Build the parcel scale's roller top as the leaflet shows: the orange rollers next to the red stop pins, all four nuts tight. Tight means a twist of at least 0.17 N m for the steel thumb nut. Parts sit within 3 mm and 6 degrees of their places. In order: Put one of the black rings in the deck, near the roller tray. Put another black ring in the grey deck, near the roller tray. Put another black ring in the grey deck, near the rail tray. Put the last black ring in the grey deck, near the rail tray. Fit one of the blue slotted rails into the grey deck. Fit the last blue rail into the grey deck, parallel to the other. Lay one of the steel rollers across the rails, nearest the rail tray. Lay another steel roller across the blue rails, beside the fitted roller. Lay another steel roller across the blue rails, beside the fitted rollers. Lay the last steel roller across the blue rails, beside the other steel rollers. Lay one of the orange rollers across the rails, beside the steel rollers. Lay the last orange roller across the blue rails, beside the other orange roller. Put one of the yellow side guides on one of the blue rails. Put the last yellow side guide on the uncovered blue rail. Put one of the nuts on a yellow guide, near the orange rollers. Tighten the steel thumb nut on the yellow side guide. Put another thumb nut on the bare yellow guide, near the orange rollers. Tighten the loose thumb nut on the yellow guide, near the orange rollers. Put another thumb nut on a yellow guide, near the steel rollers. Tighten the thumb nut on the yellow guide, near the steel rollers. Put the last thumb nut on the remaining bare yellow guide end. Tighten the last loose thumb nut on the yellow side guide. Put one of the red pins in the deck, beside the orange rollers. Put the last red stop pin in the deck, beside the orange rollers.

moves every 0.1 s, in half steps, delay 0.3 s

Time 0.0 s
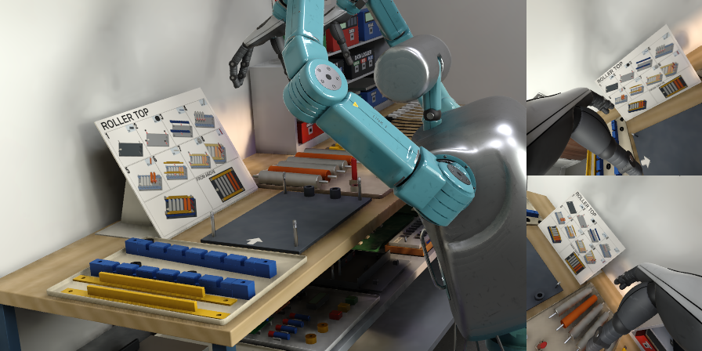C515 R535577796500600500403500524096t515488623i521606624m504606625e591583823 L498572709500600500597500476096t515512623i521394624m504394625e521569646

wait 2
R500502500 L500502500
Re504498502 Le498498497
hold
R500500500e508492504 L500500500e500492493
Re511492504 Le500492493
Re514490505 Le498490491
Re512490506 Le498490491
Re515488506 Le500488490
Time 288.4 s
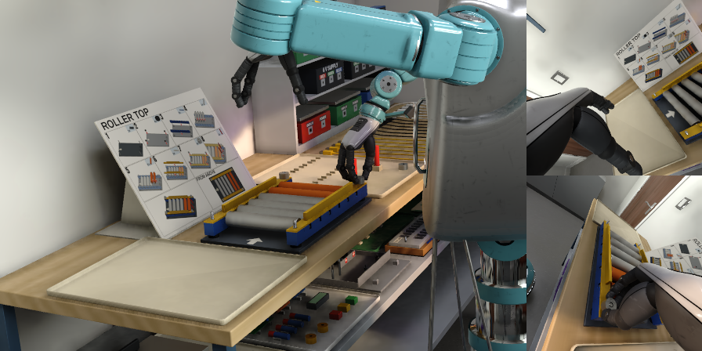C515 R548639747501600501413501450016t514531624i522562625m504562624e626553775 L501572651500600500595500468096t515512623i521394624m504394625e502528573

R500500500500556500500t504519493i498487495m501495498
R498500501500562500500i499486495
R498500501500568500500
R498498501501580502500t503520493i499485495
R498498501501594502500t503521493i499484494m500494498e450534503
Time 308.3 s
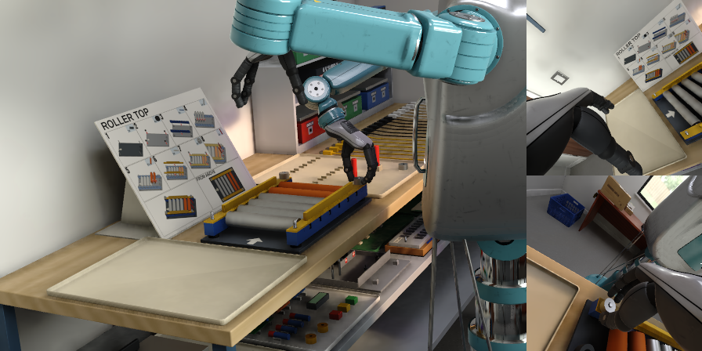C515 R548639748500600499574500432029t515525625i522569625m504569625e589561771 L501572651500600500595500468096t515512623i521394624m504394625e502528573

R500500500500508500500t500505500m500496500
R501500502500516500500t500500501i500496500m500495500
R502502499500532500500t500498500i500496500m500495500
R502502499500548500500i500496500
R500500500501572502500t501508498i500498499m500500499e552490516
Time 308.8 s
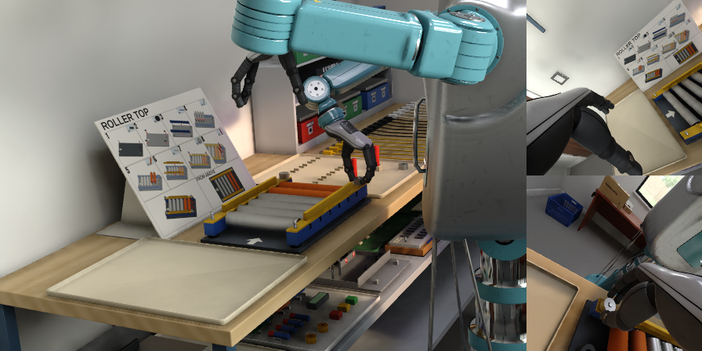C515 R548639748500600500571500429022t515528624i521565625m504565625e590561771 L501572651500600500595500468096t515512623i521394624m504394625e502528573

R500500500501592502500t502520495i500492497m500497498
R500500500498602501500t503529490i499485494m501494497
R502498499498602501500t504528490i499483494m501492497
R500498497498602501500i499483494m500491497
R499498498498602501500
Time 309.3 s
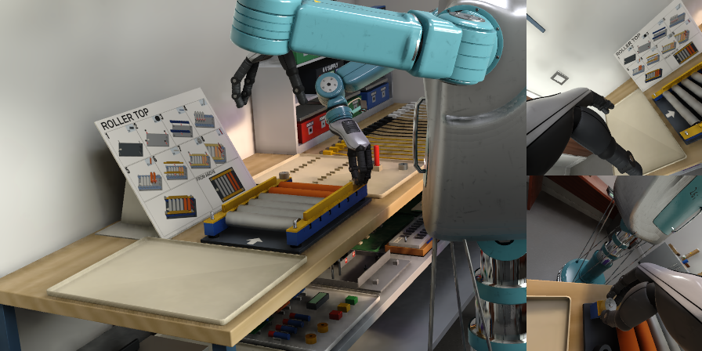C515 R548639748500600501527501404018t515530624i521563625m504562624e600560774 L501572651500600500595500468096t515512623i521394624m504394625e502528573

R499498498498594501500t504525490i498485494m500492497
R500500500500584500500t504523492i498487495m501494497
R500500500500574500500t504519494i499490497m501495498
R500498500500562500500t503517495
R500498500498554501500
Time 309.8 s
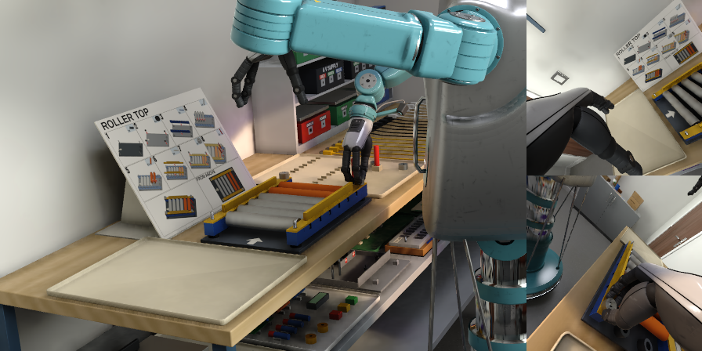C515 R548639748501600500440501420016t514531624i522562625m503561625e620555775 L502572651500600500595500468096t515512623i521394624m504394625e502528573

R499500498498552501500t503516495
R499500498500552500500t503515496i499490497m500495498
R499500498500552500500t503514496
R500500500500554500500
R500500500500556500500i499491497m501496498
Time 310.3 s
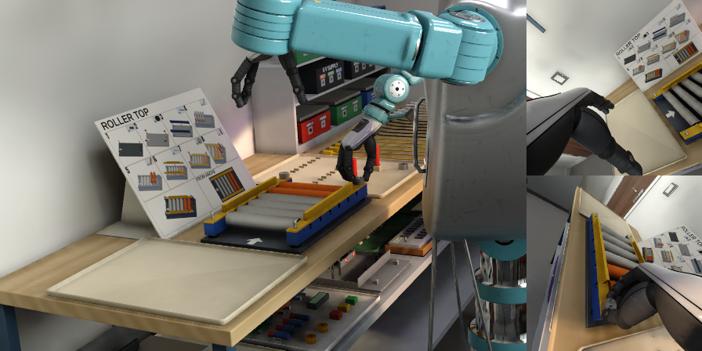C515 R548639747500600500405500469016t514531624i522563625m504562625e628553774 L501572651500600500595500468096t515512623i521394624m504394625e502528573

R498500501500558500500
R498500501500564500500
R498498501501568502500e465516504
R498498501503568500500t504515495i499490497m500495498
R498498501502568499500
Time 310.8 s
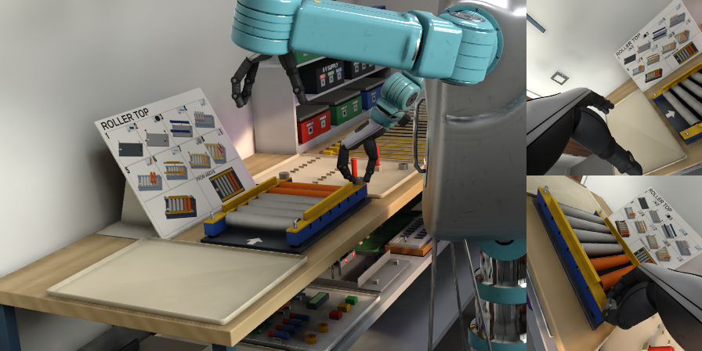C515 R548639747500600500402501518017t514531624i521563625m504562625e626555774 L501572651500600500595500468096t515512623i521394624m504394625e502528573

R500500503500570500500t505516495m500494498
R501500502500570500500t506517495
R501500502502568499500
R501500502502568499500i499490496
R501498502502570499500t508517495e439528489
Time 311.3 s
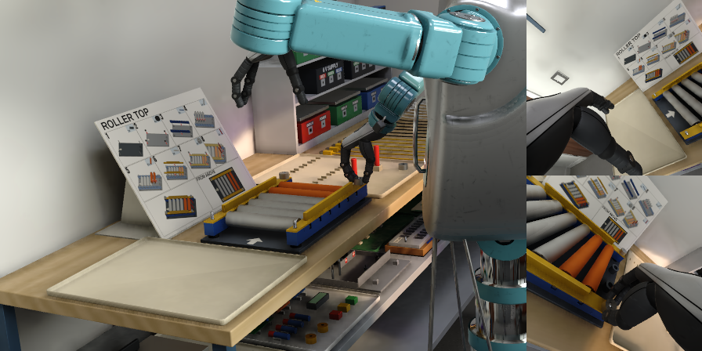C515 R547639747500600500426500567017t512530624i522562625m504562625e616560775 L501572651500600500595500468096t515512623i521394624m504394625e502528573

R502500503500570497500
R501498502500568500500
R500498500500568500500t511517495m500496498
R500500500500568500500
R497498500500554500500
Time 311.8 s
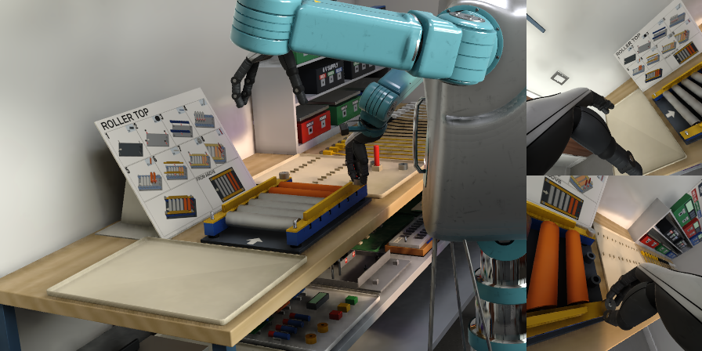C515 R548639748500600500485500599016t510531624i522562625m504561624e600570771 L501572651500600500595500468096t515512623i521394624m504394625e502528573

R497500500500528500500
Rt512517494i498489496m500498499
hold
hold
R497500502500500500500t509514496i499490497
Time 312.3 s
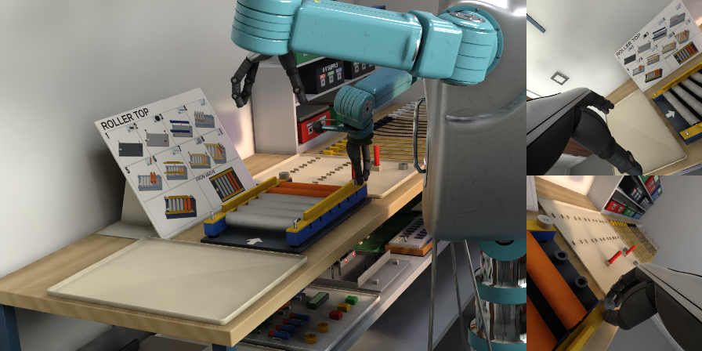C515 R548639747500600500527500596015t511531624i522563625m504560624e594574768 L501572651500600500595500468096t515512623i521394624m504394625e502528573

R497500502500498500500t503505499i500497499m500499500
R497500502500496500500t500499500i500501500m500501500
R497500500500490500500t501499500
R497500500500474500500t501499500i500502500m500502500e509486508
R498500501500454500500t501498500i500503500m500503500
R500500500500436500500t501497500i500504500m500504500
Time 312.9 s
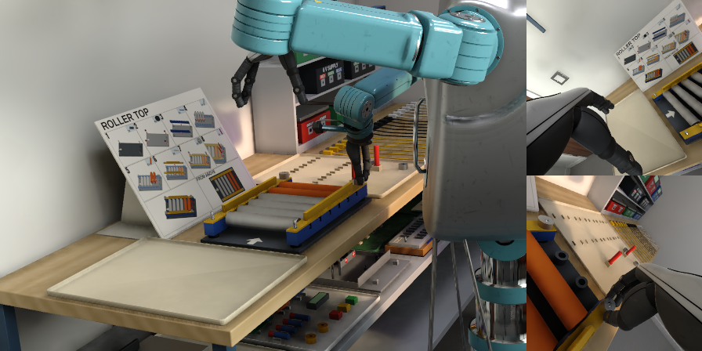C515 R548639748500600500525500597017t510530624i522564625m504560624e594574768 L502572651500600500595500468096t515512623i521394624m504394625e502528573

R500500500500424500500t501497500i500501500
R502500499500418500500t501498500m500503500
R502500499498418501500t502499500i500500501m500503500
R502500499498418501500t503499500m500502501
R502500499500424500500i500501500m500502501
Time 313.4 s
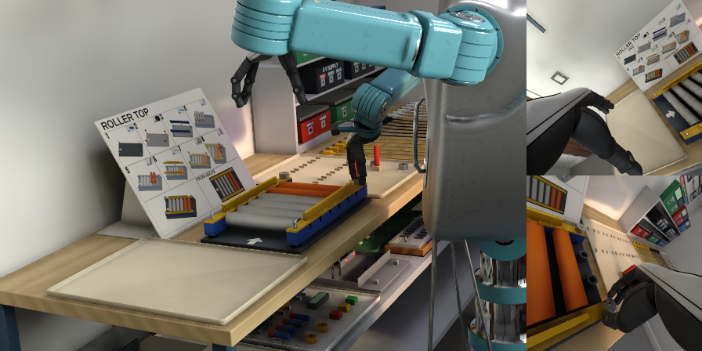C515 R547639748500600500481500598025t511526624i521568625m504565624e601569772 L501572651500600500595500468096t515512623i521394624m504394625e502528573

R502500499500452500500t502500501
R500500500498482501500
hold
hold
hold
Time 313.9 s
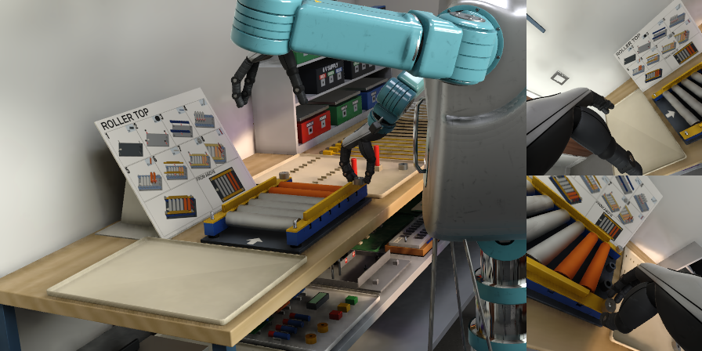C515 R548639747500600501425500566029t514525624i521568625m504568625e617561775 L502572651500600500595500468096t515512623i521394624m504394625e502528573

R501500502500502500500t500506499i500496500m500496500
R501500502500504500500
R500500500500506500500t500505500i500496500m500496500
R499500498500510500500t500499500i500496500m500496500
R498500501500522500500i500501500m500496500e474506499
R498500501500536500500t501504499i499498499m501500500
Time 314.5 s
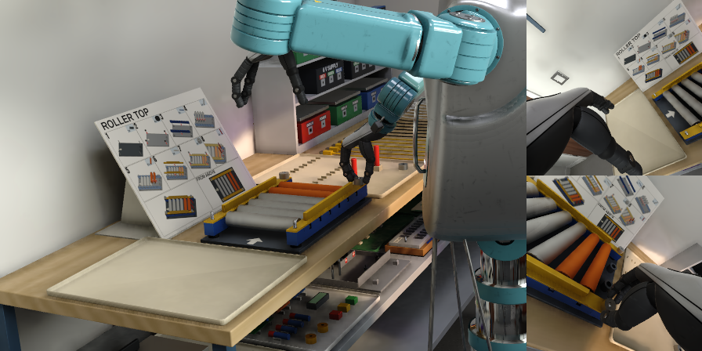C515 R548639747500600500425500567021t515529624i522565625m504565625e617561775 L501572651500600500595500468096t515512623i521394624m504394625e502528573

R500500500500550500500t501512497i499493498m501499499
R500500500500558500500t502519495i499489497m500497498
R500500500500562500500t503521493i499487496m500494497
R500500500500564497500t505522493i499486496
R500500503500564497500t507524492i499485495m500494498
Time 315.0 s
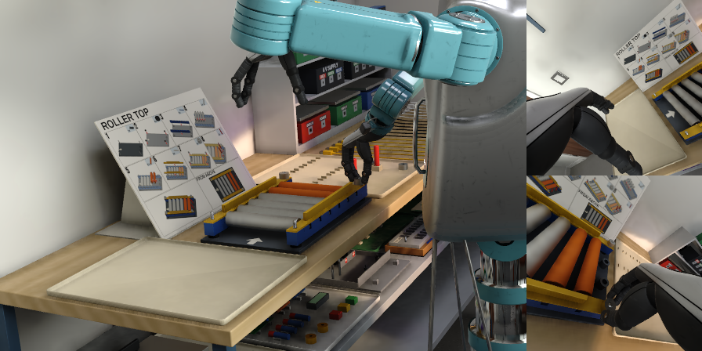C515 R547639748500600500444500583019t514529624i521564625m504563625e611564774 L501572651500600500595500468096t515512623i521394624m504394625e502528573

R500500503502564499500t509527490i499483494m500493498e452522484
R501500502502564499500t511528489i499484493m500492497
R504500502500560500500
R506500501500540500500t512526490i498487495
hold
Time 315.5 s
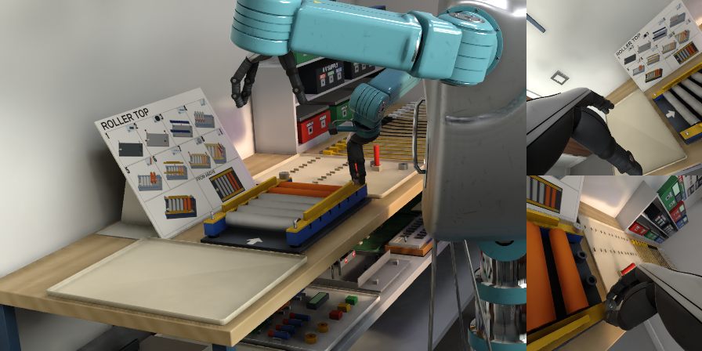C515 R547639747500600500498500600016t510531624i522561625m504563624e598571770 L501572651500600500595500468096t515512623i521394624m504394625e502528573

Rt515525491
hold
Rt515523491i498487495m501492497
Rt508512497i498493498m501496499
Rt499500500i499500500m500499500
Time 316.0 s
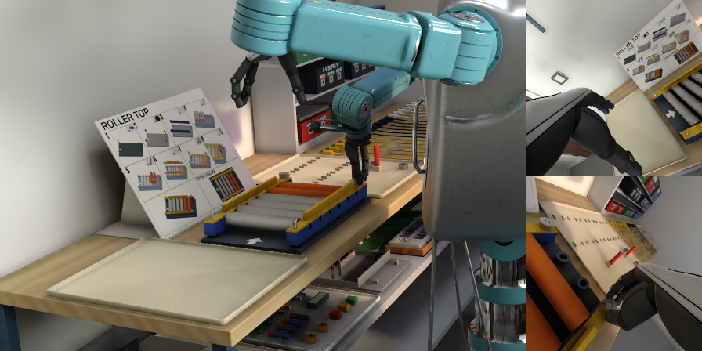C515 R547639747499600500526500596015t508532623i523561625m503563625e593574768 L501572651500600500595500468096t515512623i521394624m504394625e502528573

Rt499499500i500501500m500501500
Rt500499500i500501500m499502500
Rt500499500i500501500m500503500
Rt500499500i500502500m500503500
Rt502492500i500508500m500507500
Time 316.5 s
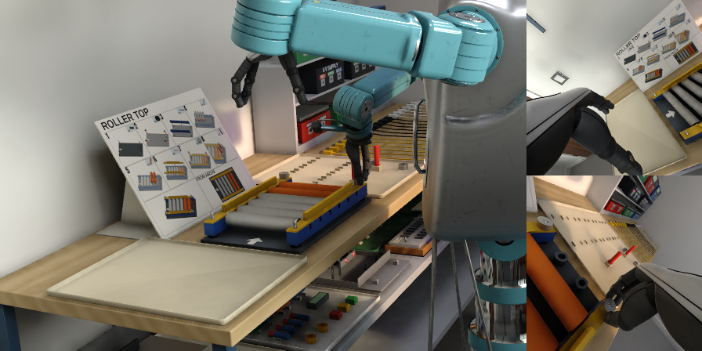C515 R548639748500600500527500596019t508529624i523563625m504564625e594574768 L501572651500600500595500468096t515512623i521394624m504394625e502528573

Rt504493500i499508500m500505500
Rt505495500i499505500
Rt504499500i499501500m501501500
R498490501
R498472501
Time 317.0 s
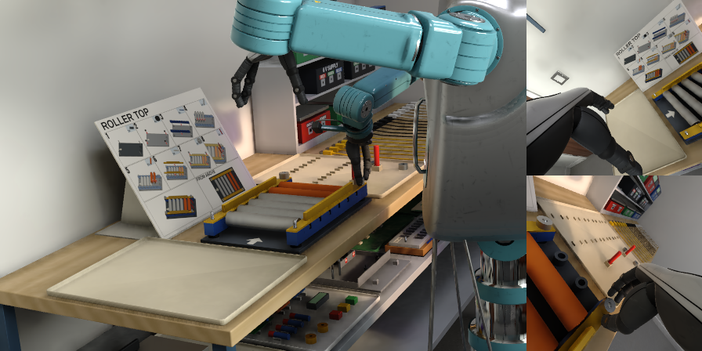C515 R548639748500600500527500596034t512522624i522571625m503570625e594574768 L501572651500600500595500468096t515512623i521394624m504394625e502528573

R503456510500490500500
R506446528500476500500
R512452556500464500500t501500500
R518468587500456500500
R524486610500448500500
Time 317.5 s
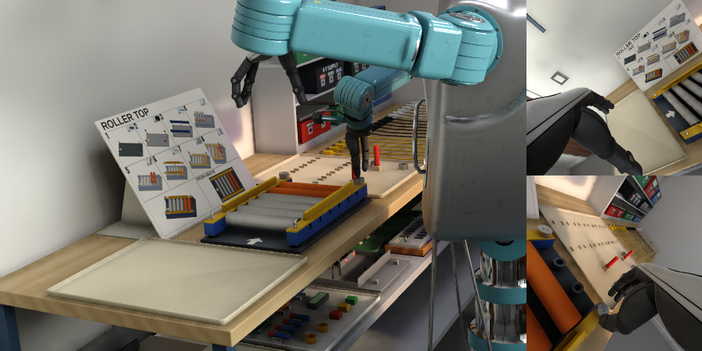C515 R548631750500600500519500598034t514522624i522571625m504571625e597569771 L501572651500600500595500468096t515512623i521394624m504394625e502528573

R527494625500444500500
R529498631500442500500
R529500631500440500500
R529500631498440501500
R528500632498440501500
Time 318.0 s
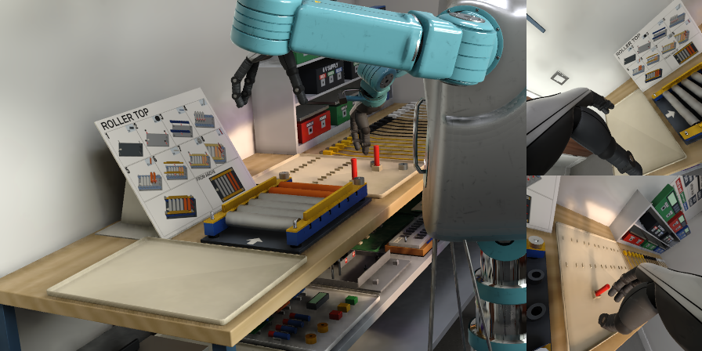C515 R554627778501600500473500596034t515522624i522571625m504571625e626552775 L501572651500600500595500468096t515512623i521394624m504394625e502528573

R527500621500446503500
R522500599501456504500
R517500582501464502500
R514504575501468502500
R514512567501470502500
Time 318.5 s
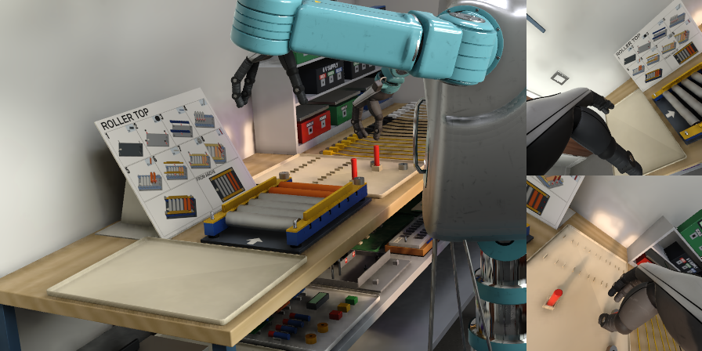C515 R561627807501600499433501574034t515522624i522571625m504571625e638544772 L501572651500600500595500468096t515512623i521394624m504394625e502528573

R514518562501472502500
R510528546503476500500
R503538528503484500500
R501534512502492499500
R502516503500496500500
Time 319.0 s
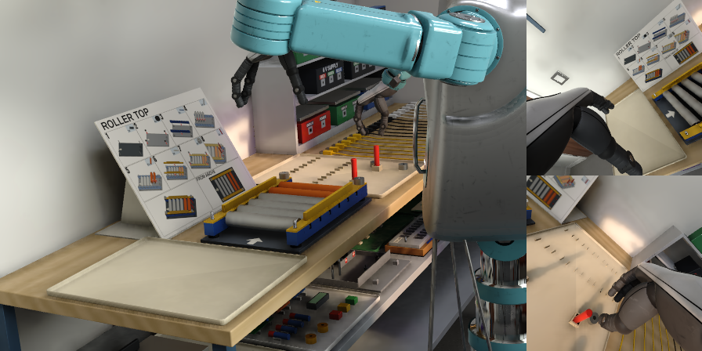C515 R565629825500600499415500553034t515522624i522571625m504571625e635547773 L501572651500600500595500468096t515512623i521394624m504394625e502528573

hold
hold
hold
hold
R499502498
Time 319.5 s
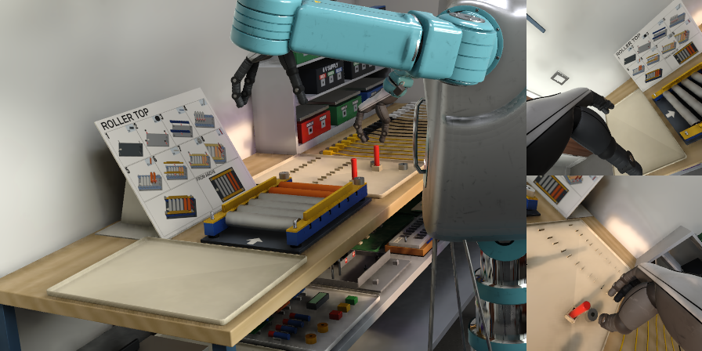C515 R565635828500600500412500548034t515522624i522571625m504571625e631551774 L501572651500600500595500468096t515512623i521394624m504394625e502528573

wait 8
Re500500500
Re500500500
Re500500500
Re500500500
Re500500500
Re518534491
Re526552488
Re534570482
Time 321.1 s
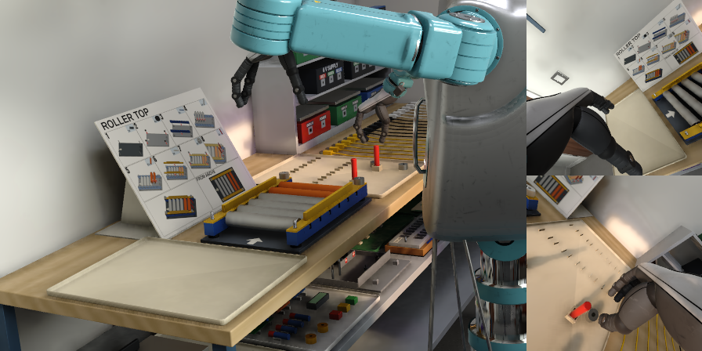C515 R565635827500600500412500548034t515522624i522571625m504571625e631551774 L501572651500600500595500468096t515512623i521394624m504394625e502528573

Re545586473
R539496521e550598467
Re551606461
Re543604457
Re524598459
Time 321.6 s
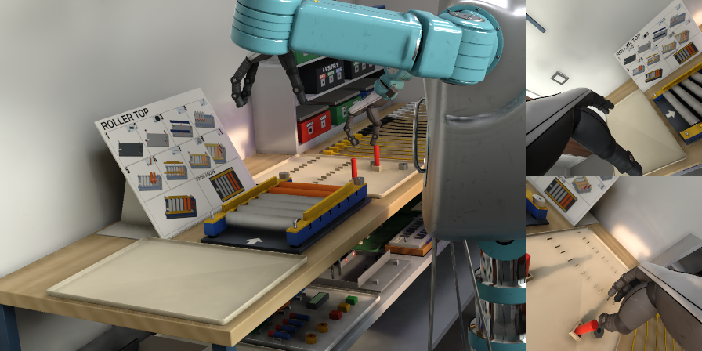C515 R558636823499600499409500542034t515522624i522571625m504571625e630556774 L501572651500600500595500468096t515512623i521394624m504394625e502528573

Re497580467
Re480560477
hold
hold
hold
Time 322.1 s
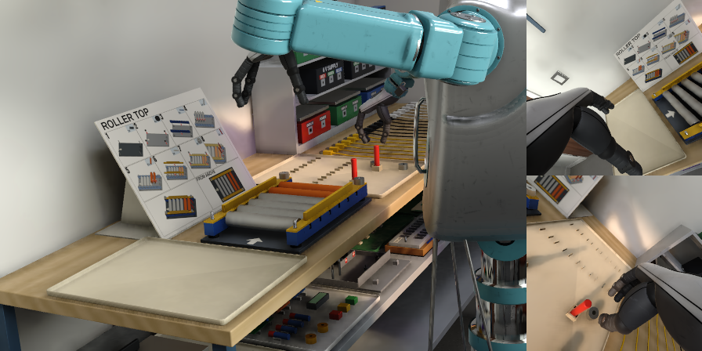C515 R565635827500600500412500548034t515522624i522571625m504571625e635579765 L502572651500600500595500468096t515512623i521394624m504394625e502528573

hold
hold
R498526501
R500552500
R500566500
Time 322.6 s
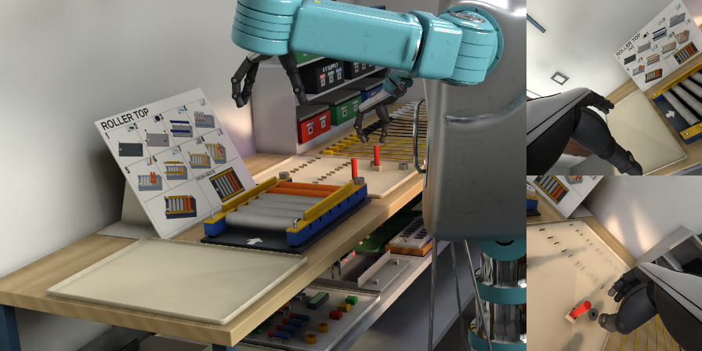C515 R565635827500600500412500548034t515522624i522571625m504571625e633582764 L501572651500600500595500468096t515512623i521394624m504394625e502528573

R498560501
R500550500
R500534500
R500520497
R500506500
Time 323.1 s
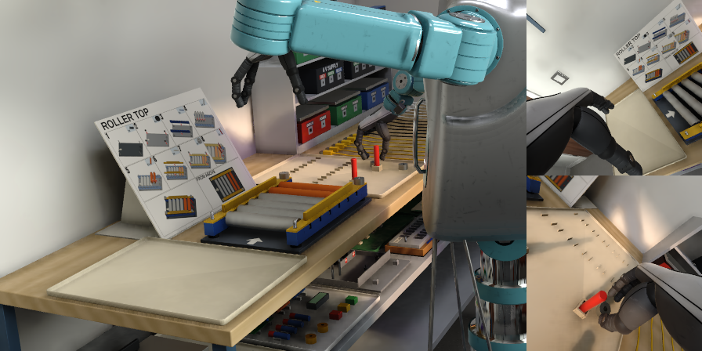C515 R565649828500600500412500548034t515522624i522571625m504571625e628588762 L501572651500600500595500468096t515512623i521394624m504394625e502528573

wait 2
Ri499500500
Rt500502500i499498500m500498500
Rt500504500i500496500m500496500
Ri500496500m500496500
Rt500503500i500495500m500496500
Rt500503500i500495500m500496500
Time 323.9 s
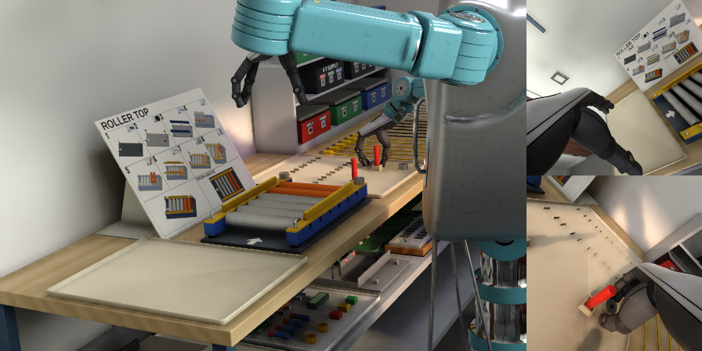C515 R565651827500600500412500548032t515523624i521570625m504570625e628589761 L501572651500600500595500468096t515512623i521394624m504394625e502528573

Ri500495500m500496500
Rt500503500i500495500m500496500
Rt500503500i500494500m500496500
Rt500498500i500494499m499500500
Rt500501500i500497499m500499500
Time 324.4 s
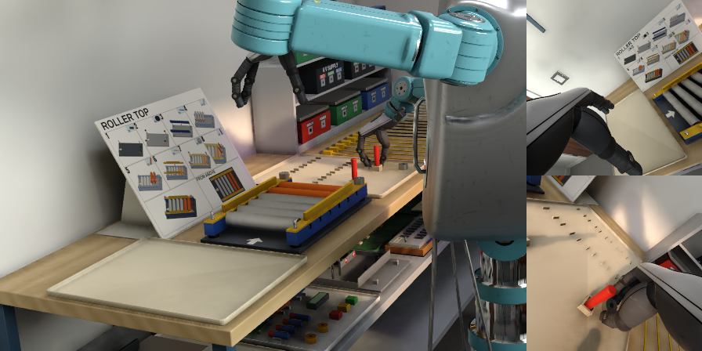C515 R565651828500600500412500548022t515527624i521565626m504563625e628589761 L501572651500600500595500468096t515512623i521394624m504394625e502528573

Rt500507498i500496498m500498499
Rt501513497i500494498m500497499
R500498500t501510498
R500482500
R498460501
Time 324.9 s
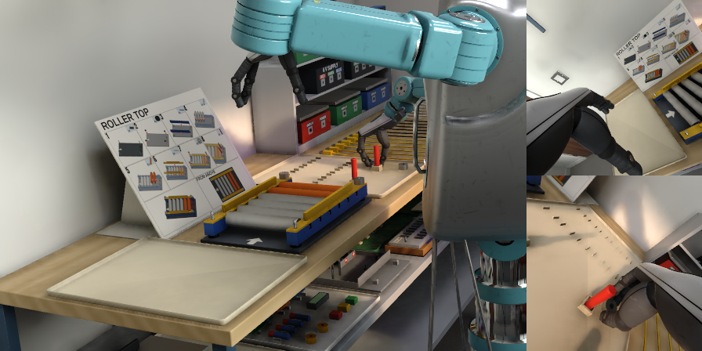C515 R565651827500600500412500548019t515528624i521562625m504562625e628589761 L501572651500600500595500468096t515512623i521394624m504394625e502528573

R500436500
R504420499
R519406495
R538402491500498500500
R563430484500488500500
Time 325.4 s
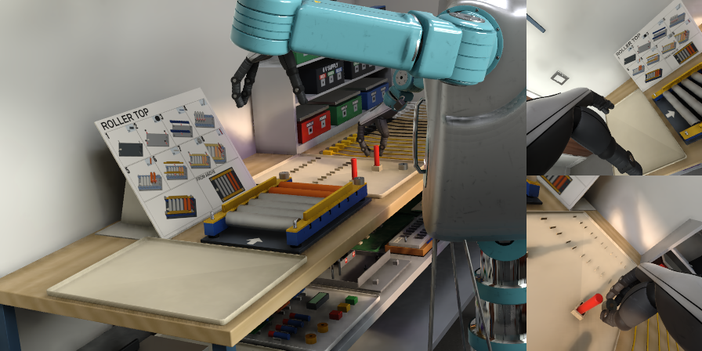C515 R565642827500600500412500548018t516529624i522562625m504562625e631586762 L501572651500600500595500468096t515512623i521394624m504394625e502528573

R580466479499476498500t501510498i499493498m501496499
R568492481497456500500t501511497i499492497m501496498
R543498484497436500500t501512496
R528500487500426500500
R524500482500426500500t501512497i499492498
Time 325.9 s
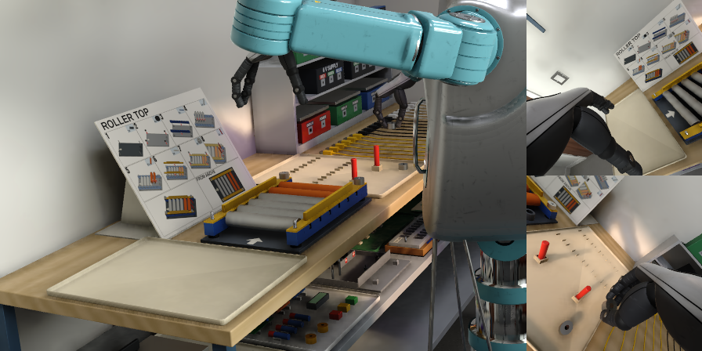C515 R579624824500600501407500537018t516529624i521561625m504561625e644580761 L501572651500600500595500468096t515512623i521394624m504394625e502528573

R521500479500426500500
R517500477499426498500
R512500473499426498500
R508500471500426500500
R501500469500426500500
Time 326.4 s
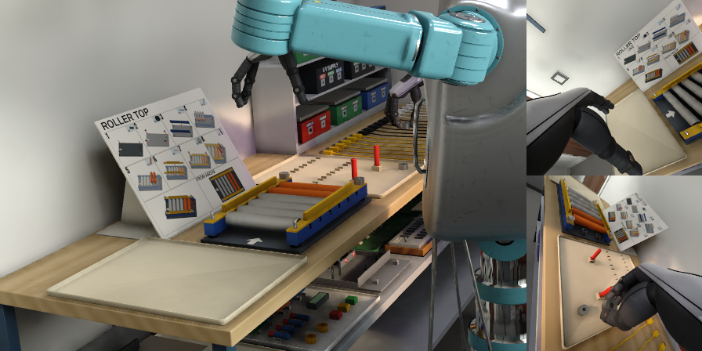C515 R586624818500600500406500466017t516529624i521561625m504561625e637574767 L502572651500600500595500468096t515512623i521394624m504394625e502528573

R494500469499426498500
R489498473499426498500
R485500474500428500500
R481500475500428500500e450496508
R479500476500426500500e455488507
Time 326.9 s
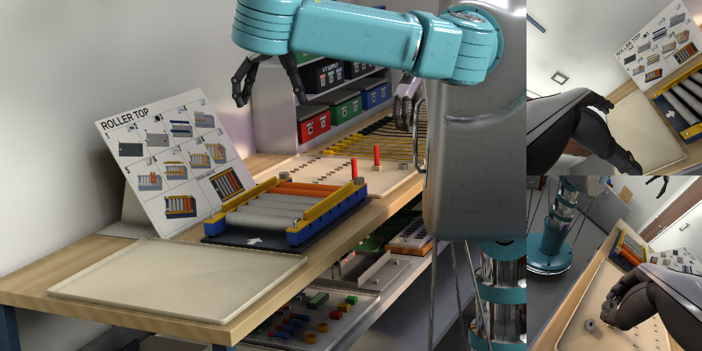C515 R586624812500600500442500418017t516529624i521561626m504561625e628570771 L501572651500600500595500468096t515512623i521394624m504394625e502528573

R480500477500426500500e460484507
R477500477500426500500e466482505
R477500480500428500500e470478507
R477500480500428500500e475478507
R477502480499428498500e475482504
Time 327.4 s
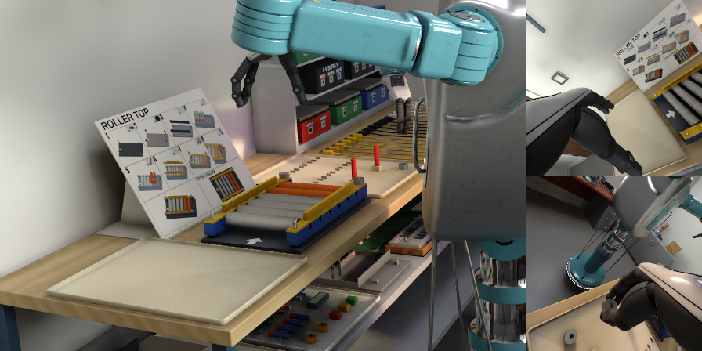C515 R581624805500600500506500400017t516529624i521561626m504561625e616568773 L501572651500600500595500468096t515512623i521394624m504394625e502528573

R474500479499430498500e477484503
R467500477500448500500e481490502
R463500475500468500500e483496498
R475502484500486500500e488500497
R491500494
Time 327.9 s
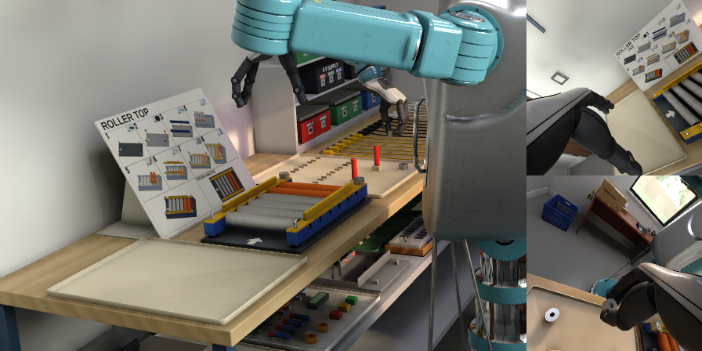C515 R575624800500600500565500424017t516529624i521561626m504561625e609563774 L501572651500600500595500468096t515512623i521394624m504394625e502528573

hold
hold
B501503503
B505511513
B510522527
B514534542
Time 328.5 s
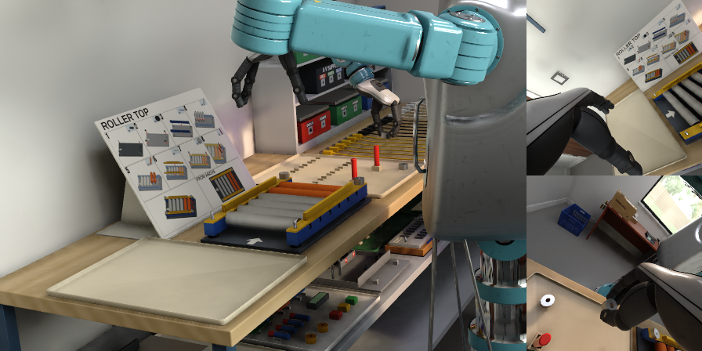C515 R571624797500600500572500430017t516529624i521561626m504561625e605562774 L501572651500600500595500468096t515512623i521394624m504394625e502528573

B517544553
B519551562
B521556568
B522559572
B522560572
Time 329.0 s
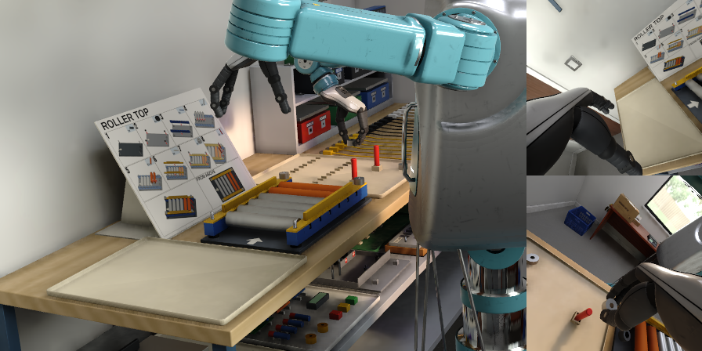C515 R537625777500600499581500441017t516529624i521561626m504561625e570562755 L489572622500600500598500482096t515512623i521394624m504394625e502528540

B521557569
R503498500501500502500 B519552563
B517544554
R502502503 B514535543
B510525530
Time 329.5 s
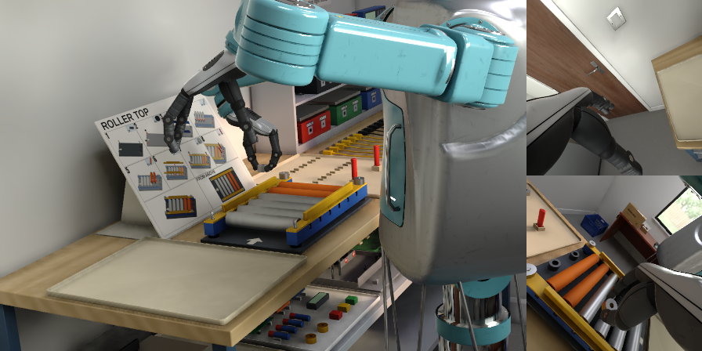C515 R488624731501600500593499462017t516529624i521561626m504561625e530562723 L479572569500600500600500506096t515512623i521394624m504394625e509528498

B505513516
hold
hold
hold
hold
